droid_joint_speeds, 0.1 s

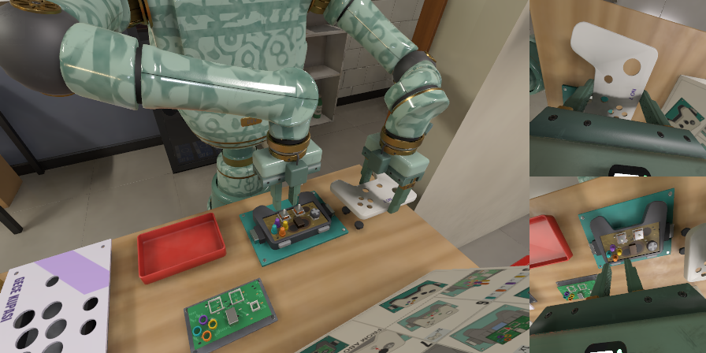R joints 92 16 -106 99 -122 88 -122, 419 -31 940, 0 0 -100, -1 100 0, 24. L joints 54 33 -58 100 102 -125 8, 459 175 916, 0 -1 -100, 100 0 0, 79. Torso joints 375. Base. Camera 730 -198 1302, -71 28 -65, 38 92 -2

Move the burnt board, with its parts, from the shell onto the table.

[-0.28, -0.42, -0.03, -0.52, -0.09, -0.13, 0.10, 0.78, -0.18, 0.06, 0.27, -0.07, -0.06, -0.07, -0.22, 0.37, 0.008, 0.000, 0.000, 0.00]
